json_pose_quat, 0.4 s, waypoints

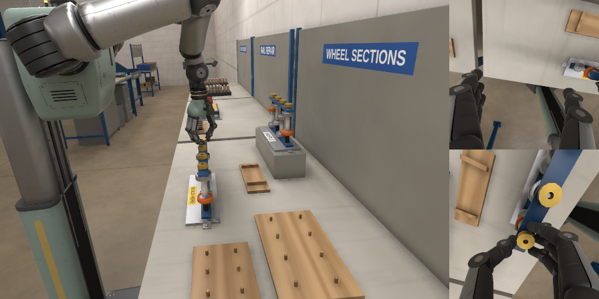R 409 56 175, 0 0 -100, -92 -39 0, 24, tips 0 -19 145, 23 14 145, 0 22 147, -23 12 145. L 425 332 301, 1 0 -100, 0 -100 0, 126, tips 0 76 145, 23 -74 147, 0 -74 147, -23 -74 147. Base. Camera 333 -915 488, 15 93 -35, 98 -17 -5
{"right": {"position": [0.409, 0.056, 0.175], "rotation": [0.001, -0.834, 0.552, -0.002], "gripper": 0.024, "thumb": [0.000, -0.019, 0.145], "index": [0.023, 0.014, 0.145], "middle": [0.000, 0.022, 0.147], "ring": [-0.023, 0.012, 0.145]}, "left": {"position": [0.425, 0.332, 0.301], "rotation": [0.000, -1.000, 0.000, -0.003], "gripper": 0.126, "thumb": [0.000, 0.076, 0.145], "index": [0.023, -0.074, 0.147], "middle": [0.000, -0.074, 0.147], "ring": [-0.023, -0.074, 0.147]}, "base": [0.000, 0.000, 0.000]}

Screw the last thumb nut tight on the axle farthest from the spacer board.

{"right": {"position": [0.408, 0.054, 0.175], "rotation": [0.003, -0.490, 0.871, -0.001], "gripper": 0.009, "thumb": [0.000, -0.015, 0.143], "index": [0.023, 0.017, 0.145], "middle": [0.000, 0.016, 0.145], "ring": [-0.023, 0.015, 0.145]}, "left": {"position": [0.425, 0.331, 0.301], "rotation": [0.001, -1.000, 0.000, -0.002]}}
